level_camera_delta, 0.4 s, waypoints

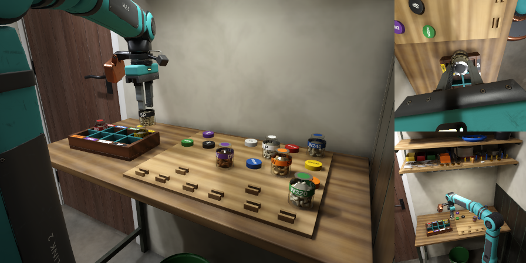R -164 165 775, 1 100 0, -37 0 -93, 34. Camera 331, -1 31 95, 100 2 0

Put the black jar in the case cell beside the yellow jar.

R433514506500500502490
